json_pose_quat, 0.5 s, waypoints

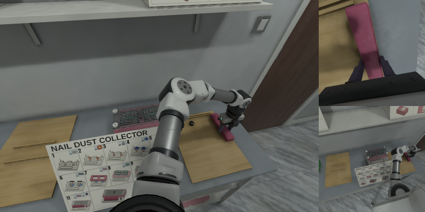R 637 -472 32, -1 0 -100, 0 -100 0, 45. Base. Camera 250 -17 672, 70 -15 -70, -21 -98 0
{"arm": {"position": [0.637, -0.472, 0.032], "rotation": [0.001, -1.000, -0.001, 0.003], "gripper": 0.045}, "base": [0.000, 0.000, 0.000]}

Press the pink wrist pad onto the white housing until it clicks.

{"arm": {"position": [0.640, -0.442, 0.099], "rotation": [0.000, -0.999, -0.054, 0.003], "gripper": 0.036}}
